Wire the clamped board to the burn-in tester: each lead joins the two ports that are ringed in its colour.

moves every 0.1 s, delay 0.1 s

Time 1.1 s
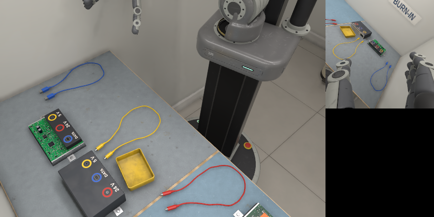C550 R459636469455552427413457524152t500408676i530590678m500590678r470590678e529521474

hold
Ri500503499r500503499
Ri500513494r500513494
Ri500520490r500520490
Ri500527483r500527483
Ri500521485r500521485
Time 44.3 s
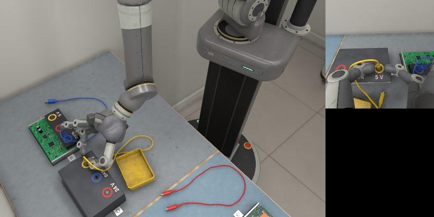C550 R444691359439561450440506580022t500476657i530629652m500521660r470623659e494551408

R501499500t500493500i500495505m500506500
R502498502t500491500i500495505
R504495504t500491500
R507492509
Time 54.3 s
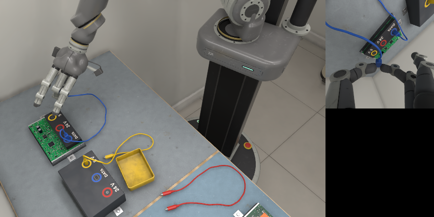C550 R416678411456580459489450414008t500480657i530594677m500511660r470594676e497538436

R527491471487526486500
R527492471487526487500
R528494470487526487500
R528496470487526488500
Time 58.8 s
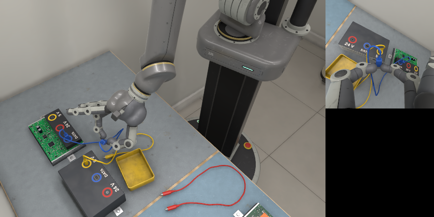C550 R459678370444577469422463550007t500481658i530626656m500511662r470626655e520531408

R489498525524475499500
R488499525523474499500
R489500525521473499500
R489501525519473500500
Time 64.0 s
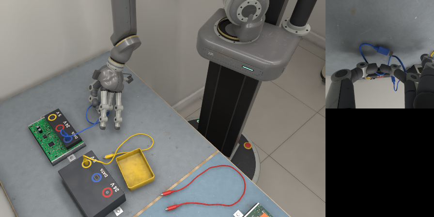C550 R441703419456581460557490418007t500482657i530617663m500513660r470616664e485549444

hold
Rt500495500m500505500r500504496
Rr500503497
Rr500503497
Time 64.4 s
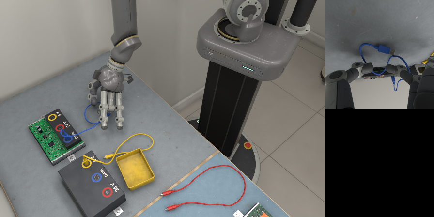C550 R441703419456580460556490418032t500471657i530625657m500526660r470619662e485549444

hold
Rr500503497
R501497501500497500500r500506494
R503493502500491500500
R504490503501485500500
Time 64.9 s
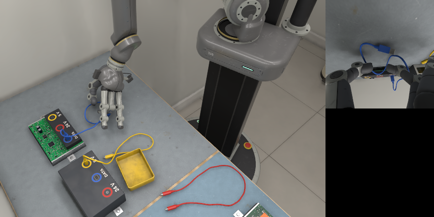C550 R441702419457580458559490420032t500471658i530625657m500526660r470618663e485549444

R505488504502480500500e507492507
R505488504502477500500e506493495
R506492503502473499500e501499492
R505497503502470499500
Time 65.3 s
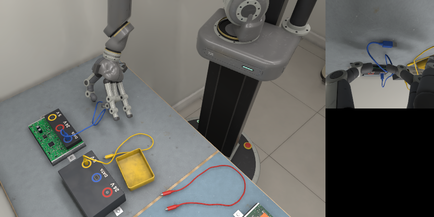C550 R444697420472581449581492442032t500471658i530625657m500526660r470619662e488546447

R505500504503469499500
R505502504503469499500
R506502503503469499500
R505502503503469499500
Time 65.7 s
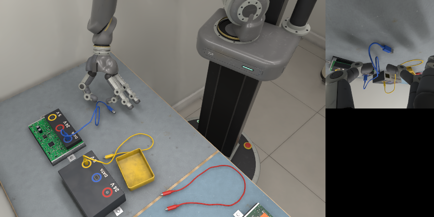C550 R447697422501584446599493491032t500471658i530625657m500526660r470619662e485550442

R505502502502469500500
R505502501502470500500
R504501501502476499500
R503501501502483499500
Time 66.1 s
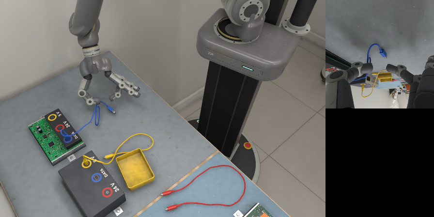C550 R450698423524586454594492534032t500471658i530625657m500526660r470619662e482554437

R502501500501491500500
hold
hold
R500500500500500500500
hold
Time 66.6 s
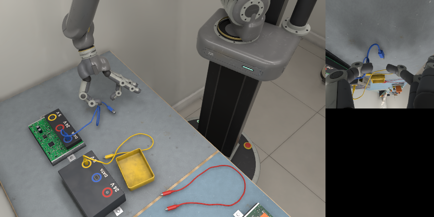C550 R450698424528586457591492542032t500471658i530625657m500526660r470619662e482555435

hold
R501506500500496501500
R502512500500491502500
R503514500499489502500
R503513501499490501500
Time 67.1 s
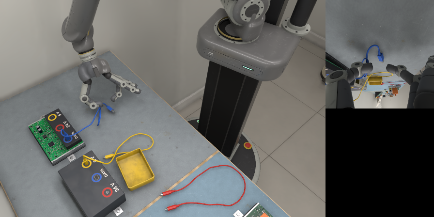C550 R451702424530586459587494549032t500471658i530625657m500526660r470619662e480557434

R502509501500493501500
R501505500500496501500
hold
hold
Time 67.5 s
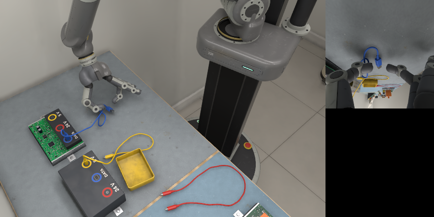C550 R452705424532586461582495557032t500471658i530625657m500526660r470619662e478561433

hold
hold
hold
R499503500499505499500
R498506500498509498500
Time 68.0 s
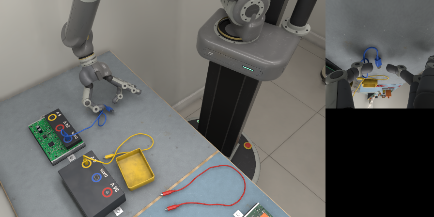C550 R452705424532586461582495557032t500471658i530625657m500526660r470619662e478561434

R498508500499508498500
R498509500499505498500t500500501
R499509499
R500507500500501500500
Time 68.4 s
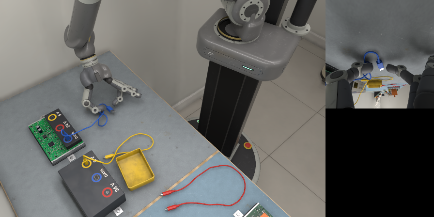C550 R451708424530585456587493548032t500471658i530625657m500526660r470619662e476564436

hold
Ri500502498
hold
hold
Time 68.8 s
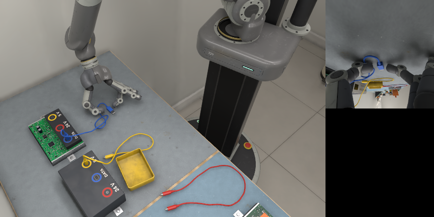C550 R451710424530585456588493548032t500472658i530626656m500526660r470619662e476565436

R501502501500496500500t500505500i500499501m500495500
R501503502500493500500
R502504502500493500500m500495500
R503504501500494499500t500504500m500495500
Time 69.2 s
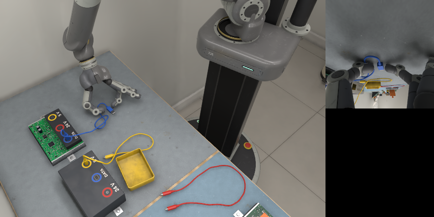C550 R451710424532585458585494553025t500474658i530626656m500522660r470619662e475566436

R504504501500496499500m500495500
Rt500503500m500495500
Rt500504500m500495500
Rt500504500m500495500
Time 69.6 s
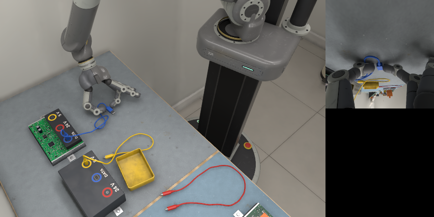C550 R451710424534585460583494556017t500476658i530626656m500516660r470619662e475567435

R503503501t500504500m500495500
Rt500504500m500501500
Rt500501500m500499499
R502502501t500508496i500497503m500486492r500504497
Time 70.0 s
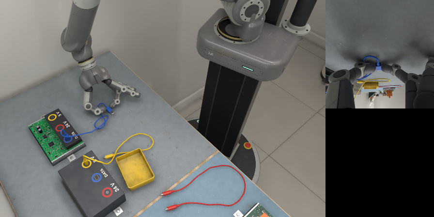C550 R451710424534585460582493556013t500478658i530626656m500514660r470619662e475567435

Rt500516491i500494506m500473483r500501500
R502501500t500522487i500491508m500467475r500496503
R502498500i500490508r500491507
R501495499t500522487i500490508m500467475r500492506
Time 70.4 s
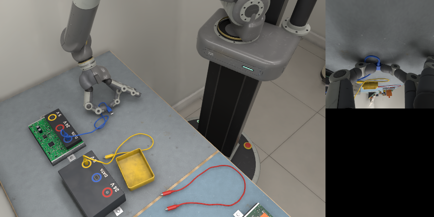C550 R452709425535585461582492557008t500480657i530622660m500511659r470614666e475566434

R500492499t500522486i500491507r500496503
R500489499t500523486i500492506m500466474r500498501
R500489500t500522487i500492506m500467475
R500490500t500519489i500492505m500471479r500497502
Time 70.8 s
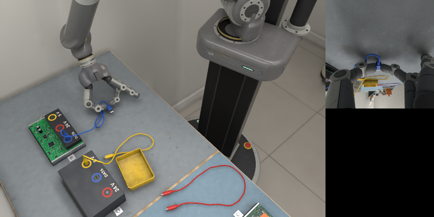C550 R452705424535585460582493557007t500481658i530611668m500512661r470608670e477563434

Rt500516491i500492505m500474483r500492505
Rt500513493i500493504m500479487r500493504
Rt500512494i500494503m500480489r500499501
Ri500496502r500501499
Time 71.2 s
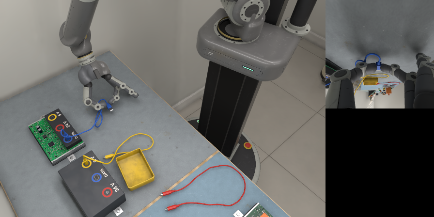C550 R452704424535585460582493557007t500481658i530603673m500511661r470601674e478562435

hold
R500499500t500513493i500497501m500480488r500501499
R500497500501503499500r500499501
R500495499502508498500
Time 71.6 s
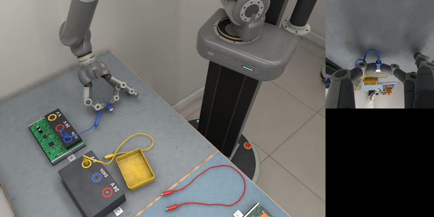C550 R452704424535585460582493556007t500481659i530598675m500511662r470603673e478562435

R499491497504515495500i500497501m500480487r500499501
R498487495506521493500t500514492m500478486r500503498
R497483492507527492500t500517490m500475483r500505497
R497481489507530491500t500519488m500472479e513482497
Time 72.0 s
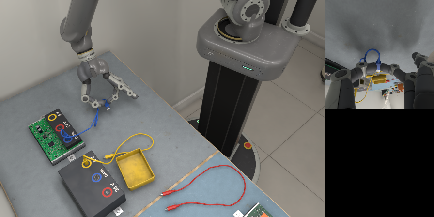C550 R451699423530585457593483532007t500481659i530595676m500511662r470604673e480559433

R497481486507531490500t500521486m500469476r500502499
R496482485507532489500t500523485m500466473r500501499
R496483483506532490500t500525483m500464470
R497483483505532490500
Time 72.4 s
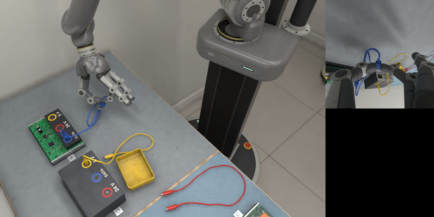C550 R449691416522586454593467483006t500481660i530595676m500511662r470607671e486551431

R498484483504532490500t500525482r500497502
R498485482504532490500r500496503
R498486481503532491500
R499486480502533491500r500500499
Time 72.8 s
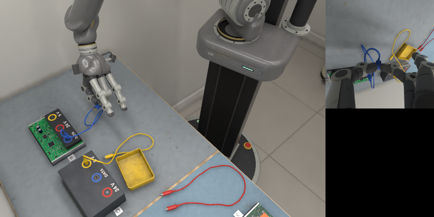C550 R448684408511587452567458439006t500481660i530595676m500511662r470605672e493544426

R500487480500533491500r500503498
R500488479499532491500
R501489478499532491500
R502490478498533491500
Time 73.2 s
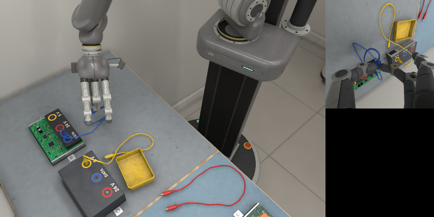C550 R447679399498587450523452415006t500481660i530595676m500511662r470605672e501537424

R503491478496533492500
R503492478494532492500
R503494478493532492500
R504495476492532493500
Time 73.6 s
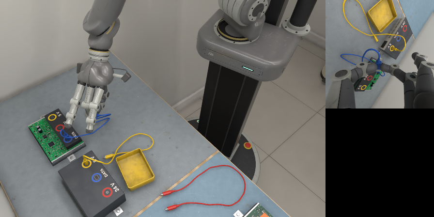C550 R449675388482584449467446422006t500481660i530595676m500511662r470605672e510531422

R506496476490531493500
R507497477489530493500
R507498478487530493500
R508500478486529493500e508501482
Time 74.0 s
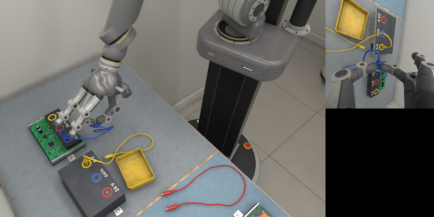C550 R451673379469580448435442451006t500481660i530595676m500511662r470605672e514529421

R508502478485528493500e507504477
R509503477484527493500e504506479
R509505479483527493500
R510506480481527493500
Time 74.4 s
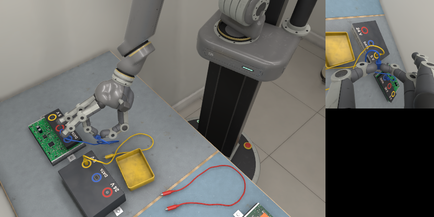C550 R455674369455572447416446497006t500481660i530595676m500511662r470605672e516530413

R510508480480527493500
R510510481479526493500
R510512482477525493500
R509514483477524493500
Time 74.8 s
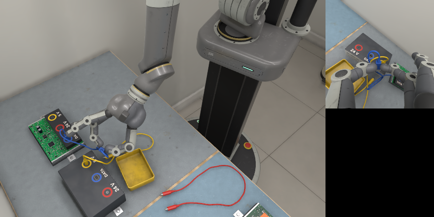C550 R460678359440560447421466551006t500481660i530595676m500511662r470606672e512539403

R507514486478521493500
R505513489480518494500
R503510493485513496500e487522487
R501507497491508498500
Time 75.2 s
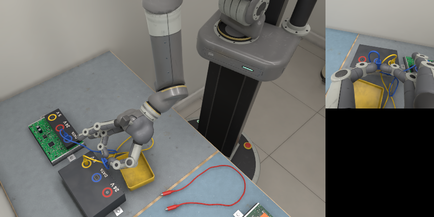C550 R462684354431552449437492577006t500481660i530595676m500511662r470606672e504550396

R500504499495504499500t500524482i500499500m500465471
Rt500521485i500496501m500469476r500501500
Rt500518488i500492503m500473481r500498501
Rt500515490m500478485
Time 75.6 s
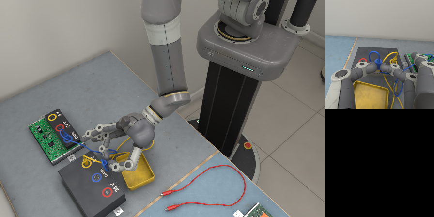C550 R462685354430550449440496580006t500481660i530591677m500511662r470605672e503552395

Rt500513491i500499501m500480487r500498501
Ri500503499
Ri500505498
hold
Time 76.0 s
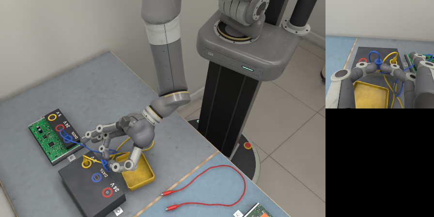C550 R462685354430550449440496580006t500481659i530591678m500511662r470603673e503552395

hold
R496501497498499503500
R491502494495499506500
R487503492491498509500i500502499
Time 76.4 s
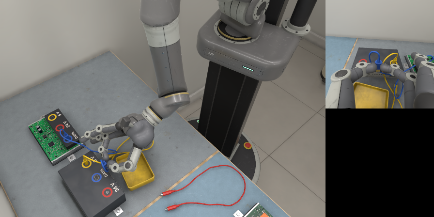C550 R460685353428545447439496579006t500481659i530593677m500511662r470603673e501556394

R485504491489497511500t500514491m500479486
R487506492491497509500t500516489m500475483
R491508494495498505500t500519488m500471479
R496505497t500517489i500499501m500474482r500499500
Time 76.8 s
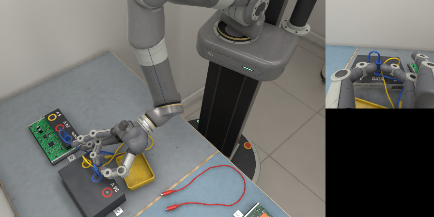C550 R454687349426530440437498577006t500481660i530594676m500511662r470603673e492569393

R499502499499500501500t500515491i500498501m500477485r500498501
Rt500517489i500499501m500474482
Rt500519488m500471479r500497501
Rt500522486i500501500m500468476r500498501
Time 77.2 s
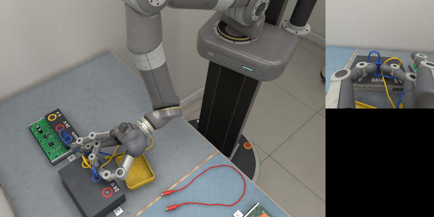C550 R454688349426529440437498577006t500481660i530593677m500511662r470602673e492570393

Rt500524484m500466472r500497501
Rt500526482i500501499m500463469r500496502
Ri500513493r500513492
Ri500521488r500520486
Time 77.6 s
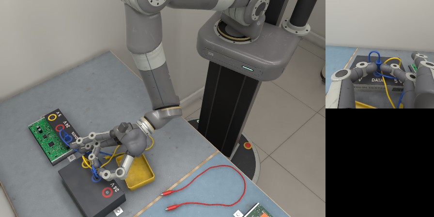C550 R454688349426529440437498577006t500481660i530595676m500511662r470601674e492570393

Ri500521487r500520486
Ri500519486r500515488
Ri500514489
hold
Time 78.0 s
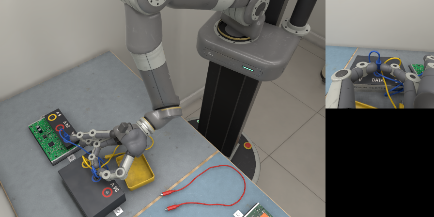C550 R454688349426529440437498577006t500482660i530621660m500511662r470624657e492570393

hold
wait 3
R500502500500499500500
R499505500500499499500
R499507501
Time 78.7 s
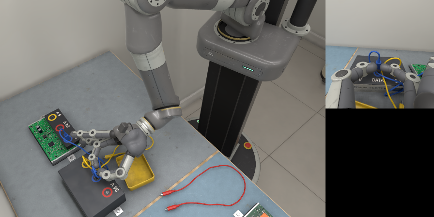C550 R454688349426529439436498577006t500482660i530627655m500511662r470626656e491571393

R500507501
R500506500
R500506500
R500506500
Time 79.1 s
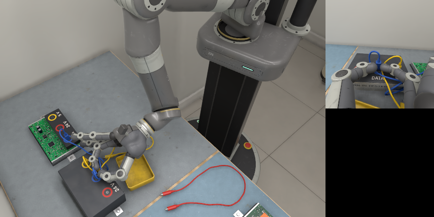C550 R454691349426529439436499577006t500482660i530627655m500511662r470626656e490574392

R500505500
hold
R499503500500500500500
hold
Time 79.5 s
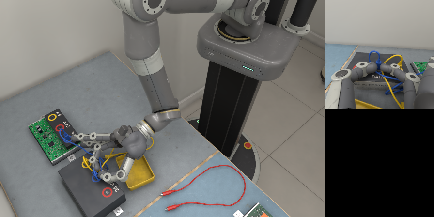C550 R454692349426529439436499577006t500482660i530627655m500511662r470626656e490575392

hold
R499506500
R499508500
R499509500
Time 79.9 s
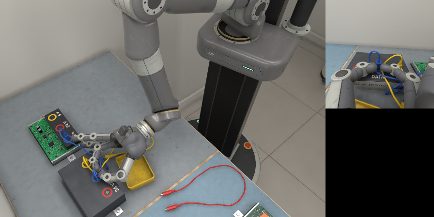C550 R454693349427529438436499576006t500482660i530627655m500511662r470626656e489576392

R499507500
R499508500
hold
hold
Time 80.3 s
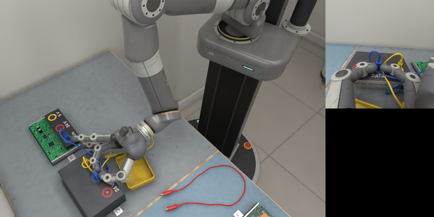C550 R454693349426528438435499576006t500482660i530627655m500511662r470626656e489577392

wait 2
Rt500498498i500498502m500500495r500499501
Rt500495497m500512496
Rt500494497m500515496
R500502500t500494498m500515499
Rt500495500m500509501
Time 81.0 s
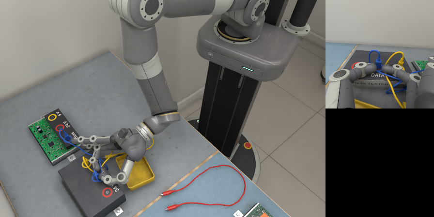C550 R454695349426529439436499577016t500479657i530625657m500519658r470625656e488578392

Rt500500501m500505501
Rt500507500i500498502m500493499r500497502
Rt500514496i500495504m500480493r500495505
Rt500520491i500493506m500470485r500493506
